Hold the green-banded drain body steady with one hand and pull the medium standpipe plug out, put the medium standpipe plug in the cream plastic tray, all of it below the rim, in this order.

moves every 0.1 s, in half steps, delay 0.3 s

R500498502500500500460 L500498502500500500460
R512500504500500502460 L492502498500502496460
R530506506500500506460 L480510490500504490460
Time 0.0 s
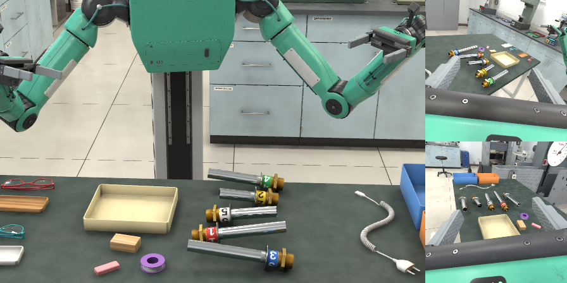C525 R399641650591507458462471412110e353702740 L600638687422507438437491578110e603702768

R558512509500498512467 L462522480502508482475
R588520513502496518500 L446534469502512474500
R606524515502496522500e506492480 L436540463504514468500
R610526515502496522500e510492472 L434542461504514466500
R610526517502496522500e514490464 L434544463502514466500
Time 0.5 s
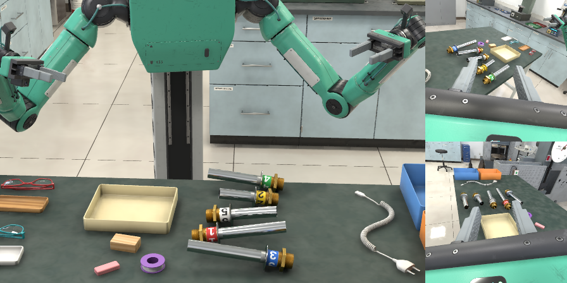C525 R409643651590513459465469412050e353701740 L595641683420515441440496580058e603701767

R608528517502498524500e518488458 L436546463502516466500
R608528515502498524500e525486452 L438544463504516466500
R608528515502496522500e535486446 L438544463504514466500
R610530515502496522500e547490439 L436548463502514466500
R608532513502496524500e557490437 L438550463502514466500e504476468
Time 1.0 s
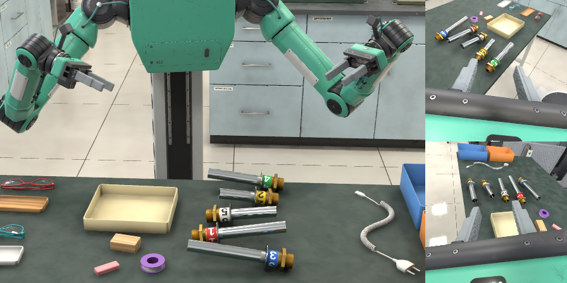C525 R438650654587533462474465410050e355699732 L577653672422541454454511588058e604697761

R608532513502496524500 L442550465504514466500e510466470
R606534511502496522500 L444550467504514466500
R606538511502496522500 L444554467502516466500
R602540509502498522500 L446556465502516466500
R600542507502498522500 L450558467502514466500
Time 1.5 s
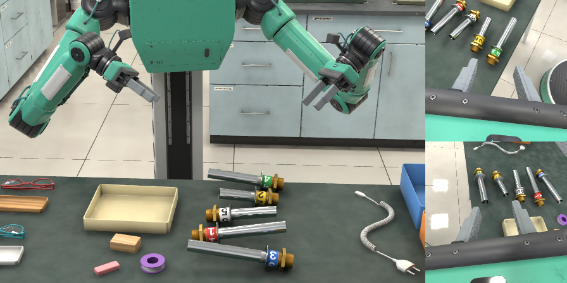C525 R468659657579551466485463408050e368696717 L561667662433566465471520594058e604691753

R600548505502496524500e590492459 L452562471504514466500
R590552501502496522500 L458562476502514468500
R576552497502498520500 L466558480502512472500
R550544497502498514500 L478544486502508478500
R528530498500498508500 L488528494500506486500
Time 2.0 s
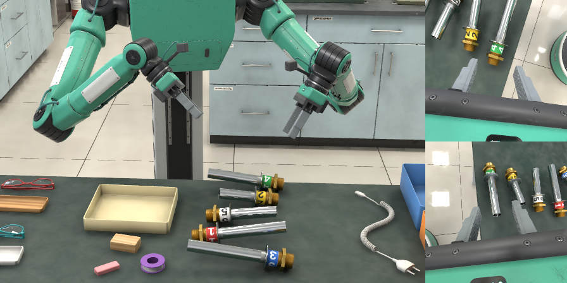C525 R495671658567568470496463407050e389693704 L547684653453585476492523597058e599687741

R512516498500500504500 L492516500500504492500
R504506500
hold
R498498502
hold
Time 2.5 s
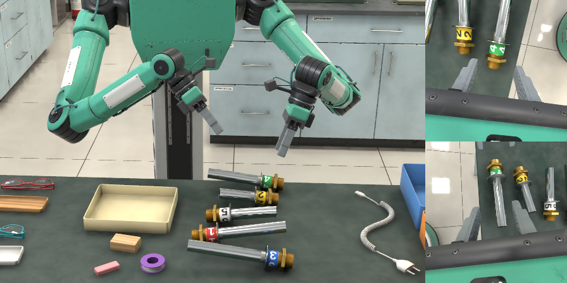C525 R505681656561574472500464407050e400692700 L543693650464591479502523597058e595686737

hold
hold
R496496504 L498496502
hold
R498496502
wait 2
R492516494500502506500 L494512500e490512500
R486536486500506514500 L488526498
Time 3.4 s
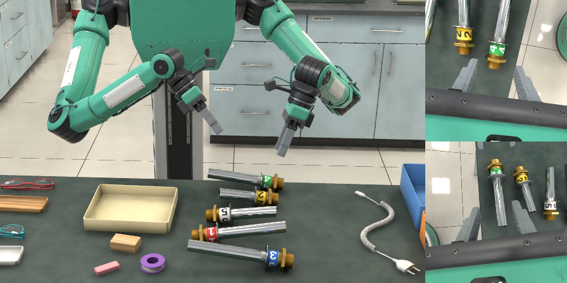C525 R505680656561574472500464407050e400692700 L543693650464591479502523597058e595686737

R484560476502510522500 L480544494500502500500
R486576470502512528500 L476554492500504500500
R494578472502514530500e526498496 L476556490
R502570476500512528500e536498496 L478550490
R506558482500510522500 L482542492
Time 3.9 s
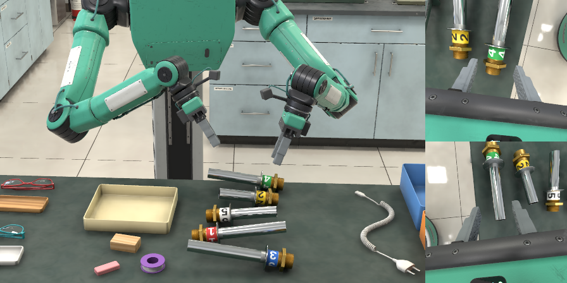C525 R503690652550581470499465406050e400692700 L540700649464591480503523597058e593688737

R504544486500508518500 L486532494
R502528492500506512500 L490520498
R502514494500504508500 L494510500
R502506498 L496504500
hold
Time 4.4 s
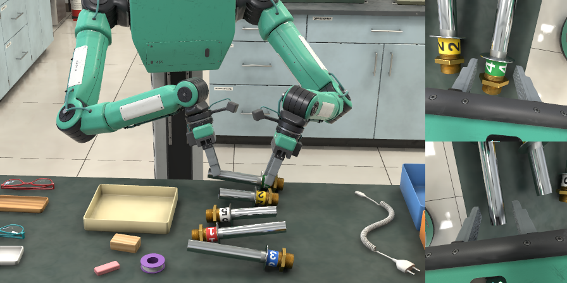C525 R503706646528590467498466406050e407691699 L535712647463591480504523597058e589692738

L498498502
hold
R498498502500500500460 L500498502500500500460
R498498502500500500460 L500498502500500500460
R498498502500500500460 L498498502500500500460
R498498502500500500475 L498498502500500500467
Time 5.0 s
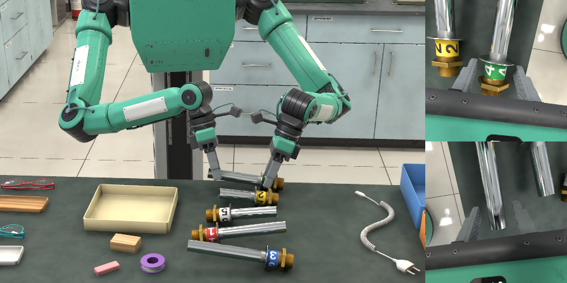C525 R504708646526591467497466406050e409690698 L534713646463591480504523597058e589693738

hold
R494496502
R490496502
R484496502
R478494502
R470492502
R464492502500500500500
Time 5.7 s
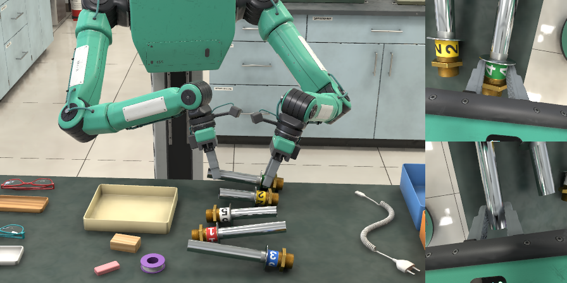C525 R503708646526591467497467406025e408690698 L534713646463591480504523597033e589693738

R462492502
R472492504
R480494504
R486494504
R492496502
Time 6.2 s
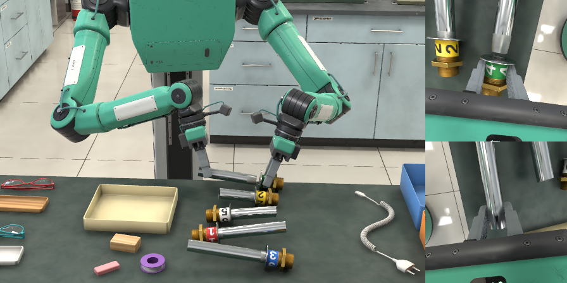C525 R497707646526591467498467406025e402691699 L534713646463591480504523597033e589693738

hold
hold
R494486500 L500498502500500498525
R486470494500504498500e500496496
R470452484504514494500 L498496502
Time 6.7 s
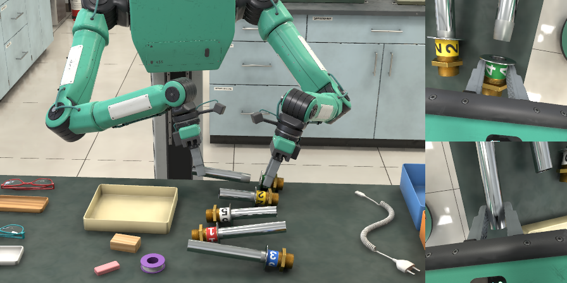C525 R494706647526591467497467406025e400690699 L534713646463591480504523597033e589693738

R452444477508524490500
R434448465508530490500 L500490504
R424464461508532490500 L506482506
R417476457510532488500 L514466508e504494498
R413488457510532488500 L520452512
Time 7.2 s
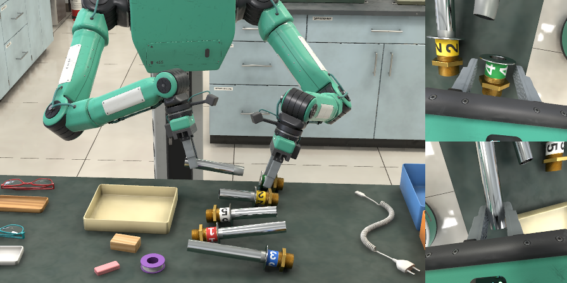C525 R488698643527591467487470406025e397688698 L535713646464591480504523597058e589693738

R413498455508532490500e462506516 L526440514
R413506455508530490500e466508516 L532434516
R417514457508530490500 L538434516
R422520459508530490500 L540434516
R436524467506526490500 L540442512
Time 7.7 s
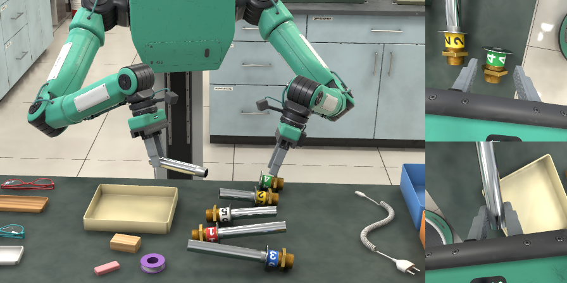C525 R466693632527591467457481412025e386687700 L539703648464591480504523597058e592690738

R448526477506522492500 L536452510e526470502
R468520486504514496500 L526468508e526470504
R482512492502508498500 L518480506e522476504
R494506498500504498500 L510490504
hold
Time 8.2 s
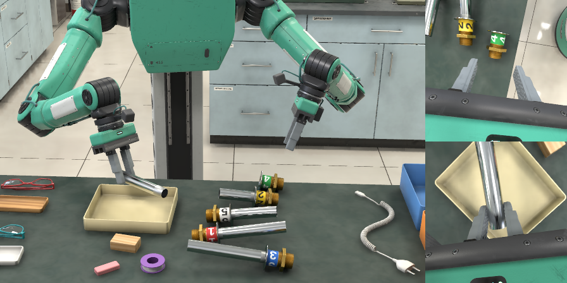C525 R447699622527591467436492424025e378689705 L549688651464591480504523597058e599683738

hold
hold
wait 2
R502498502 L500500502
hold
hold
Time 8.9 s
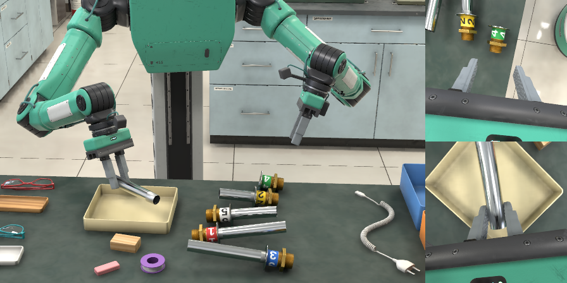C525 R445701621527591467433493426025e378690706 L552686652464591480504523597058e602679738

hold
R496510502
R492524502
R492538502 L500498502
R496544502
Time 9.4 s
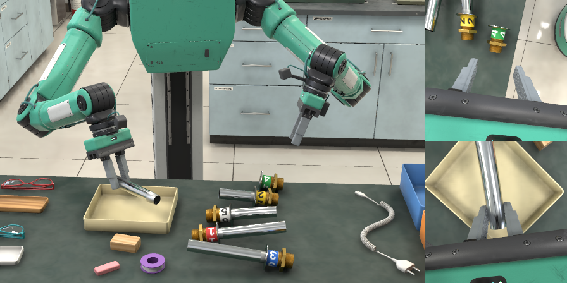C525 R445701621527591467433493426025e378690706 L552686652464591480504523597058e602679739

R498542502e506520514
R500532502
R500520502
R500512502
hold
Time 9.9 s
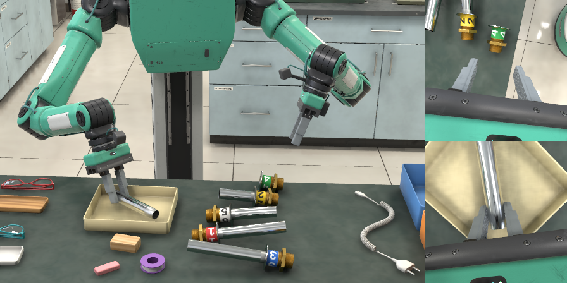C525 R444711621527591467433493426025e377693709 L552686652464591480504523597058e602679739

hold
hold
R500498502
R500500502
R500502502
R500504502
R500498502
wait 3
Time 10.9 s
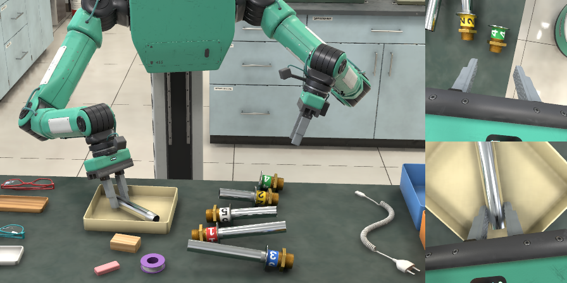C525 R444714621527591467433493426025e377695710 L552686652464591480504523597058e602679739

hold
hold
R498498502500500500513
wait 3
R500494502
R500482502
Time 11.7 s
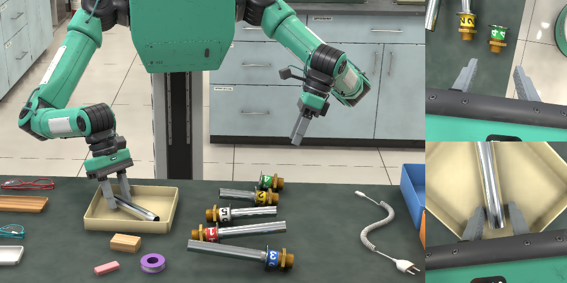C525 R444714621527591467433493426038e377695710 L552686652464591480504523597058e602679739

R498462502
R496434504
R494416508
R490408512
R490416516e500474480
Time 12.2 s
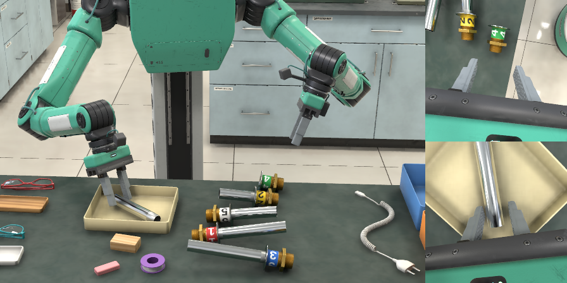C525 R444711621527591467433493426038e377693709 L552686652464591480504523597058e602679739

R488428516e500478484
R490446514e498482488
R490464512e498488492
R494480508
R496490504
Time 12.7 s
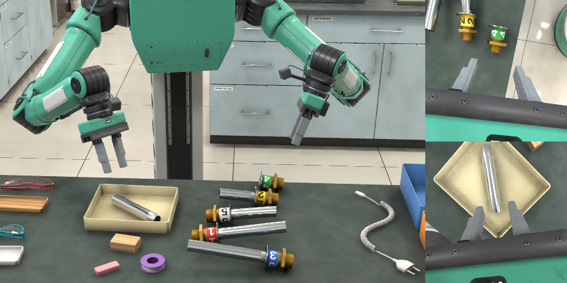C525 R442689624527591467433493426038e375686704 L552686652464591480504523597058e602679739

hold
hold
hold
hold
hold
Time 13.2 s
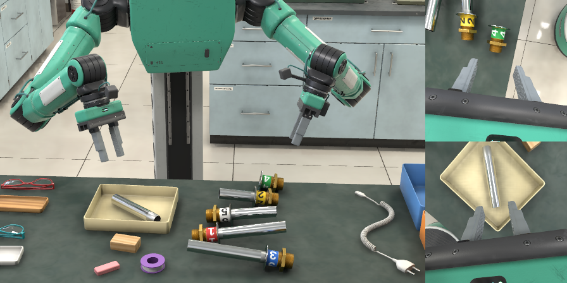C525 R440684625527591467433493426038e374684703 L552686652464591480504523597058e602679739

hold
hold
hold
hold
hold
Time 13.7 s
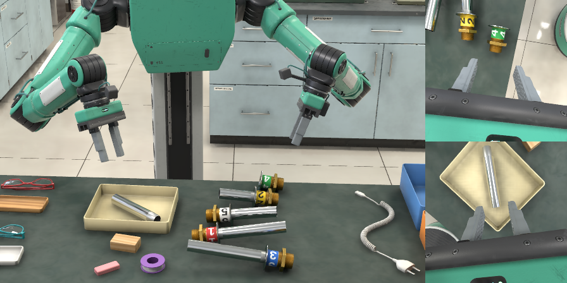C525 R440684625527591467433493426038e374684703 L552686652464591480504523597058e602679739

hold
hold
hold
hold
hold
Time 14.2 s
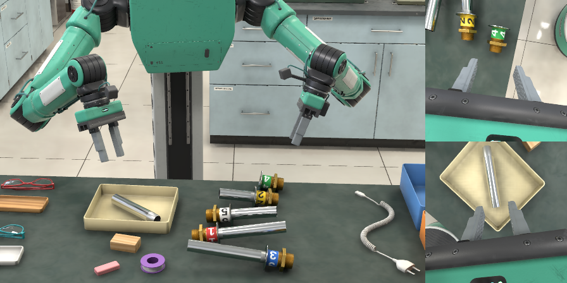C525 R440684625527591467433493426038e374684703 L552686652464591480504523597058e602679739

done
